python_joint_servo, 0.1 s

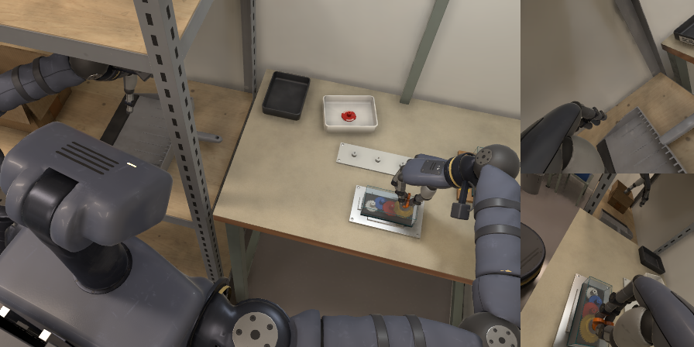R joints 93 69 -91 83 125 -79 -72, 510 -361 76, 0 -1 -100, 10 100 -1, 3, tips 15 37 125, 24 53 126, 6 57 126, -10 40 66, -21 39 60. L joints 64 68 -52 125 57 -89 59, 498 300 100, 0 0 -100, -98 -18 0, 96, tips 15 12 123, 21 -106 124, 4 -106 125, -13 -107 122, -28 -104 102. Torso joints 535. Camera -77 -306 982, 47 24 -85, 44 -90 0
right.servo_j([1.617, 1.196, -1.582, 1.454, 2.189, -1.387, -1.265])
right.gripper.move(0.003)
right.move_thumb(0.015, 0.037, 0.125)
right.move_index(0.024, 0.053, 0.126)
right.move_middle(0.006, 0.057, 0.126)
right.move_ring(-0.010, 0.040, 0.066)
right.move_little(-0.021, 0.039, 0.060)
left.servo_j([1.118, 1.182, -0.904, 2.177, 1.001, -1.549, 1.035])
left.gripper.move(0.096)
left.move_thumb(0.015, 0.012, 0.123)
left.move_index(0.021, -0.106, 0.124)
left.move_middle(0.004, -0.106, 0.125)
left.move_ring(-0.013, -0.107, 0.122)
left.move_little(-0.028, -0.104, 0.102)
torso.move(0.535)

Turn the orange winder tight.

right.servo_j([1.624, 1.325, -1.587, 1.663, 2.017, -1.118, -0.777])
right.gripper.move(0.000)
right.move_thumb(0.016, 0.046, 0.121)
right.move_index(0.023, 0.050, 0.123)
right.move_middle(0.006, 0.053, 0.123)
right.move_ring(-0.010, 0.040, 0.063)
right.move_little(-0.020, 0.039, 0.058)
left.servo_j([1.118, 1.181, -0.904, 2.176, 1.001, -1.549, 1.034])
